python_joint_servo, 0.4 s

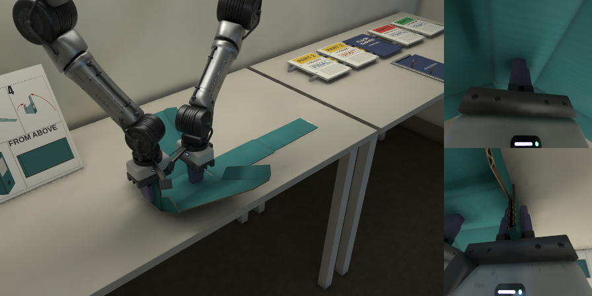R joints -38 11 -15 85 -1 -45 30, 37 -228 34, 0 0 -100, -18 -98 0, 12. L joints -6 -8 -72 48 -10 -54 -23, 63 -90 15, 0 0 -100, -98 18 0, 0. Torso joints 660. Base. Camera 745 -829 781, -52 65 -56, 78 63 0
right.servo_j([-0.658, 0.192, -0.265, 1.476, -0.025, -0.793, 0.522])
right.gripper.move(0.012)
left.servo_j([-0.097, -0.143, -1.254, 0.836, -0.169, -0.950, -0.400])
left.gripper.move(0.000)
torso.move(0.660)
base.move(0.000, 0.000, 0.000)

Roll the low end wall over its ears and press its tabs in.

right.servo_j([-0.646, 0.189, -0.268, 1.447, -0.020, -0.775, 0.520])
right.gripper.move(0.000)
left.servo_j([-0.091, -0.153, -1.255, 0.796, -0.170, -0.921, -0.398])
torso.move(0.658)
